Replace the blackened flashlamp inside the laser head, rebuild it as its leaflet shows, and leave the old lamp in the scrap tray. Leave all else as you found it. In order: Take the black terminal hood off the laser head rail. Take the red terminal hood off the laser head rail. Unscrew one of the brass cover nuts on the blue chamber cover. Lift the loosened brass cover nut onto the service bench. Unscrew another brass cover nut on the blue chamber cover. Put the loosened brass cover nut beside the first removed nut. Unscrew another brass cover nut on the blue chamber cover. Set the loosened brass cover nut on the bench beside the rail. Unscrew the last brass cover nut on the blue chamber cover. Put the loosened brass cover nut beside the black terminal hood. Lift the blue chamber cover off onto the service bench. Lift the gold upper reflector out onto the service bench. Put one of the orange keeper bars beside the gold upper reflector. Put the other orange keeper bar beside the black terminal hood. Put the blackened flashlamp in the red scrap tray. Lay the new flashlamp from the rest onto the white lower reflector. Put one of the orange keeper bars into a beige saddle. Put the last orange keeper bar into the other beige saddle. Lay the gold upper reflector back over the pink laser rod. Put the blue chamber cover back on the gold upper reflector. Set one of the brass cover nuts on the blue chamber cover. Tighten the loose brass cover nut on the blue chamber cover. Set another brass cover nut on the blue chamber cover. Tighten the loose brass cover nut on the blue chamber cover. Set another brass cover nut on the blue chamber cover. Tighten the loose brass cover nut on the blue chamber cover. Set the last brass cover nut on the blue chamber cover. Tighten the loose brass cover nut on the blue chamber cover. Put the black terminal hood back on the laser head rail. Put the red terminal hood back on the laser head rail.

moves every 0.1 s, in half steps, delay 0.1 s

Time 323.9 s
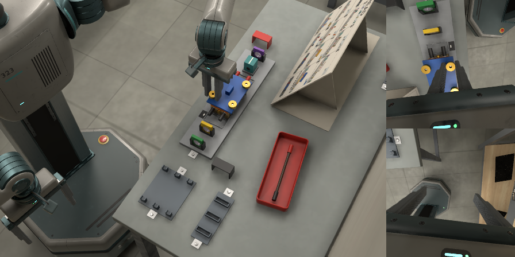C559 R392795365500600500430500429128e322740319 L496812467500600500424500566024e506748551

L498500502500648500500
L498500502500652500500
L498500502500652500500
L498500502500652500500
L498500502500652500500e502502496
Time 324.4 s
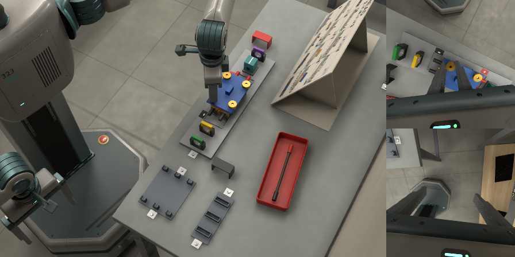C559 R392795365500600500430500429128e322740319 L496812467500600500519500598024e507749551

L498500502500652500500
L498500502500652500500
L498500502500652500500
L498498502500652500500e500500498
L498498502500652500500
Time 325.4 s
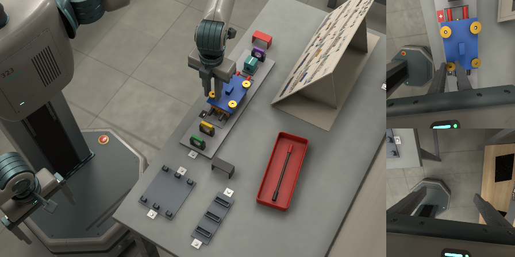C559 R392795365500600500430500429128e322740319 L496812467500600500573500431024e507749551

L498498502500652500500
L498498502500652500500e500496496
L500498502502652500500
L500498502502652498500
L500498502500652498500
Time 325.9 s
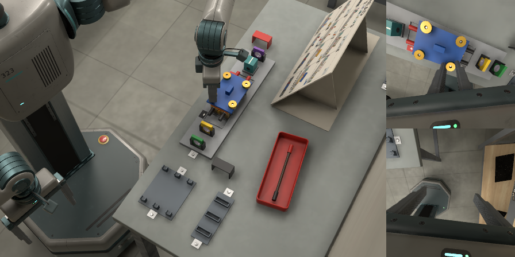C559 R392795365500600500430500429128e322740319 L496812467500600500475500403024e506749551

L500498502500652498500
L500498502500646498500
Re502504500 L500498502500576498500e502498496
L498498502500484500510
L498498502500402500509
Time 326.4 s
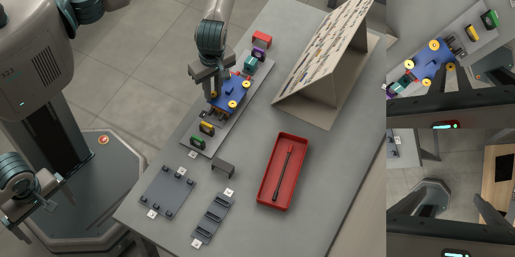C559 R392795365500600500430500429128e322740319 L496812467500600500416500445026e506750552

L498498502500362500500
L498498500500350500500e502498494
L498498500502348500500
L498498500502348500500
L498498500500348500500
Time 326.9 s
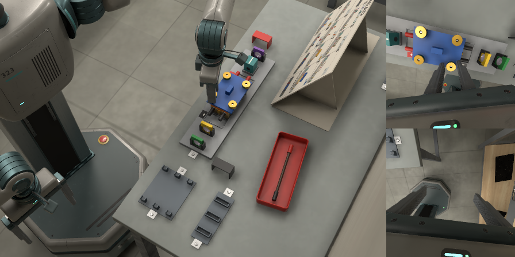C559 R392795365500600500430500429128e322740319 L496812467500600500501500400033e507749551

L498498500500348500500e500496496
L498498500500348500500
L498498500500348500500
L498498500500348500500
L498498500500348500500e500496498
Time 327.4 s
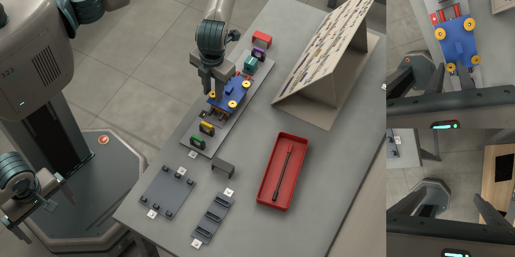C559 R392795365500600500430500429128e322740319 L496812467500600500588500453033e506749551

L498498502500348500500
L498498502500348500500
L496498500500348500500
L498498500500350500500
L498498500500350500500e502498494
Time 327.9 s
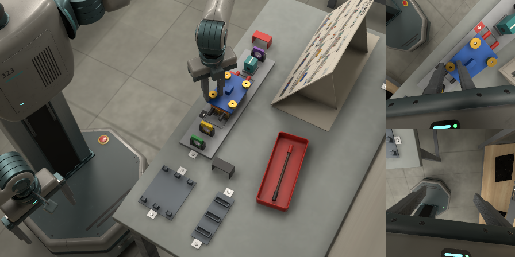C559 R392795365500600500430500429128e322740319 L496812467500600500584500555033e506749552

L498498500500348500500
L498498500500348500500
L498498500500348500500e502498498
L498498502500348500500
L498498500498348500500
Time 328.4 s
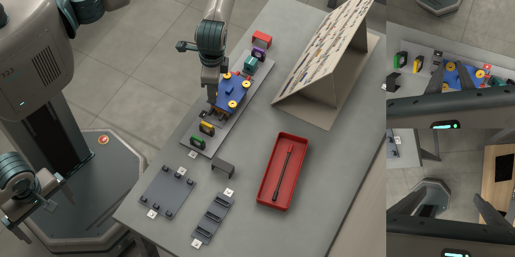C559 R392795365500600500430500429128e322740319 L496812467500600500493500600033e506748551

Re502504500 L498498500498348500500e500496500
L498498500498350500500
L498498500500408500500
L498498500500498500500
L498498500500584500480
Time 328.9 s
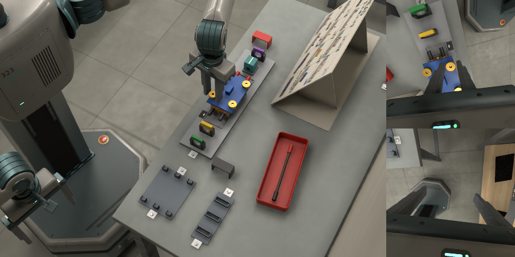C559 R392795365500600500430500429128e322740319 L496812467500600500424500565033e506748551

L498498502500632500500e500500500
L498498502500648500500
L498498502500652500500
L498498502500652500500
L498498502500652500500e502502494
